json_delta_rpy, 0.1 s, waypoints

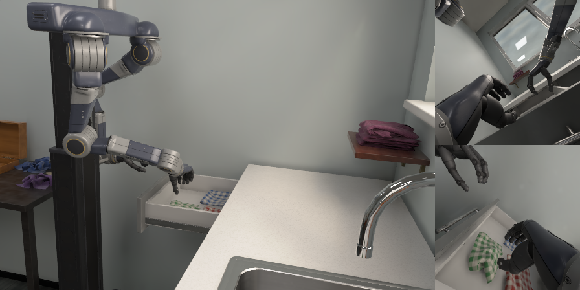R 272 92 893, -1 33 -94, -6 94 33, 46, tips 15 17 124, 21 78 125, 4 77 126, -12 77 122, -28 80 109. L 90 184 932, 88 -3 -47, -47 2 -88, 41, tips 15 -19 124, 21 -75 125, 4 -75 125, -13 -76 122, -27 -77 109. Base. Camera 749 -1254 1442, -23 94 -25, 97 25 5

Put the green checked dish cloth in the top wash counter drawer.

{"right": {"position": {"x": 0.1, "y": -0.4, "z": 0.0}, "rotation": {"roll": -1.2, "pitch": -0.2, "yaw": 4.9}, "thumb": {"thumb_x": -0.1, "thumb_y": -0.1, "thumb_z": 0.0}, "index": {"index_x": -0.1, "index_y": 0.9, "index_z": -0.2}, "middle": {"middle_x": 0.1, "middle_y": 0.0, "middle_z": -0.4}, "ring": {"ring_x": -0.5, "ring_y": 0.0, "ring_z": 0.6}, "little": {"little_x": 0.3, "little_y": 0.1, "little_z": 0.2}}, "left": {"position": {"x": 0.5, "y": 0.0, "z": -0.5}, "rotation": {"roll": -0.2, "pitch": 0.3, "yaw": 0.0}, "thumb": {"thumb_x": 0.1, "thumb_y": 0.3, "thumb_z": 0.0}, "index": {"index_x": 0.0, "index_y": -0.2, "index_z": 0.0}, "middle": {"middle_x": 0.0, "middle_y": -0.2, "middle_z": 0.0}, "ring": {"ring_x": 0.0, "ring_y": 0.2, "ring_z": 0.0}, "little": {"little_x": -0.1, "little_y": 0.1, "little_z": 0.3}}, "base": {"forward": 0.5, "left": -0.8, "turn_left": 0.0}}
